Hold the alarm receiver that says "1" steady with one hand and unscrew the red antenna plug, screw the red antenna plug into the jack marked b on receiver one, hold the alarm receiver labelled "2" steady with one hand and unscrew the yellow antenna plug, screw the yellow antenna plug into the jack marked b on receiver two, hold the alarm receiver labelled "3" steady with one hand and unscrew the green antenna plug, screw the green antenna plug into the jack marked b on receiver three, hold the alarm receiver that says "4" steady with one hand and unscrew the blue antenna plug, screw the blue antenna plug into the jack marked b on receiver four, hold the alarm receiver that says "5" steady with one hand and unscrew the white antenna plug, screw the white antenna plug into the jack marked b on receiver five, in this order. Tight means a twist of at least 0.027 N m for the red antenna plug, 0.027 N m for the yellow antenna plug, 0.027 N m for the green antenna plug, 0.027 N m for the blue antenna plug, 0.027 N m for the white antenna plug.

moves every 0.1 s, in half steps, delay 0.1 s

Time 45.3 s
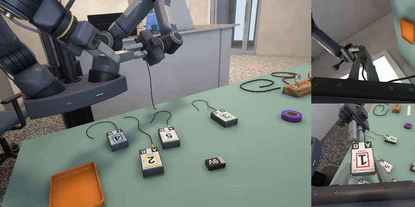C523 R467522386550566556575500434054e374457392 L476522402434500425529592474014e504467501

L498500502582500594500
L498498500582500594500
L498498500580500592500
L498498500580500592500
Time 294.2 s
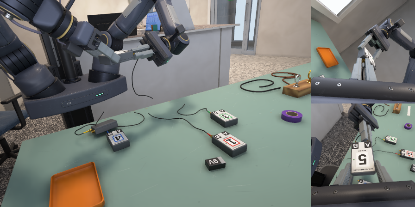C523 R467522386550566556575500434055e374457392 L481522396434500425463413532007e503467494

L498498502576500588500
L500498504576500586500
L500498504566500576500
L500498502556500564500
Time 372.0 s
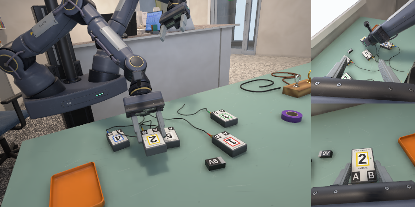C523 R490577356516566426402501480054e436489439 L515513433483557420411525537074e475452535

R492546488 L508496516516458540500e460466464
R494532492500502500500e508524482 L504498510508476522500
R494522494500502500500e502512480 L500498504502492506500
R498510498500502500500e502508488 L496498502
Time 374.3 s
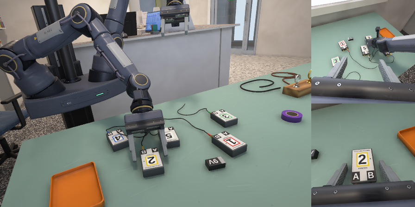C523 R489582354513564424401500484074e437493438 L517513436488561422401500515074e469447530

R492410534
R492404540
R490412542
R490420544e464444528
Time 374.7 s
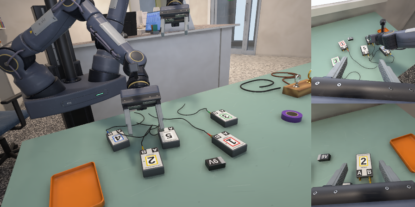C523 R488564362513564424401500483074e430477442 L516513436488561422401500515074e469447530

R490432540e468456526
R492444536
R492454528
R494468520
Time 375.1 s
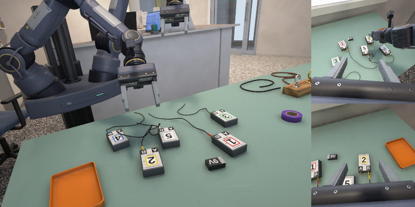C523 R486552370513564424401500483074e424468447 L516513436488561422401500515074e468447530

hold
hold
hold
R498498500
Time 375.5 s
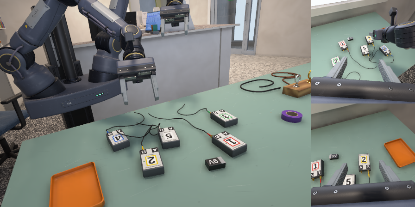C523 R486550371513564424401500484074e423467447 L516513436488561422401500515074e468447530

hold
hold
hold
hold
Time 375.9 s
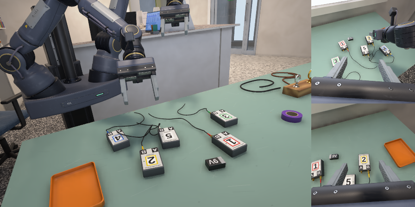C523 R486550371513564424401500484074e423467447 L516513436488561422401500515074e468447530

hold
hold
hold
hold
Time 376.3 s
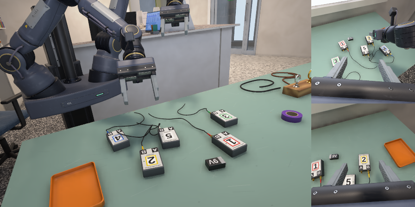C523 R486550371513564424401500484074e423467447 L516513436488561422401500515074e468447530

done
